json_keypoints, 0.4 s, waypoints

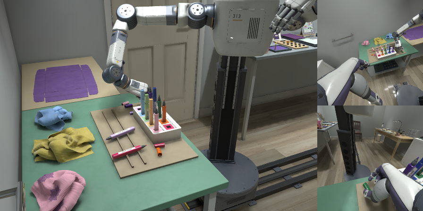R 221 -471 854, -49 13 -86, 12 99 8, 16, tips 15 25 124, 16 68 125, 6 44 75, -10 40 66, -21 39 60. L 401 79 1254, -31 -16 -94, -60 80 6, 96, tips 15 12 123, 21 -106 124, 4 -106 125, -13 -107 122, -28 -104 102. Base. Camera 1503 -284 1456, -89 -8 -45, -9 100 0
{"right": {"points": [280.0, -486.4, 957.6, 219.3, -488.6, 852.6, 223.4, -453.1, 855.5], "thumb": [15.1, 24.8, 124.4], "index": [15.5, 67.8, 125.4], "middle": [6.4, 43.5, 74.7], "ring": [-9.7, 40.1, 66.5], "little": [-21.3, 39.0, 59.9]}, "left": {"points": [437.6, 98.9, 1366.1, 366.0, 125.4, 1256.9, 435.8, 33.1, 1250.2], "thumb": [15.0, 12.0, 123.1], "index": [21.1, -105.6, 124.2], "middle": [4.0, -106.2, 125.3], "ring": [-12.5, -106.9, 121.5], "little": [-28.1, -104.4, 102.2]}, "base": [0.0, 0.0, 0.000]}

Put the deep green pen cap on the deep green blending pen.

{"right": {"points": [281.2, -514.5, 946.6, 212.8, -487.4, 850.1, 232.5, -457.3, 851.3], "thumb": [15.0, 24.7, 124.3], "index": [15.3, 67.4, 125.5], "middle": [6.2, 43.8, 74.0], "ring": [-9.7, 40.2, 66.7], "little": [-21.6, 38.8, 59.5]}}
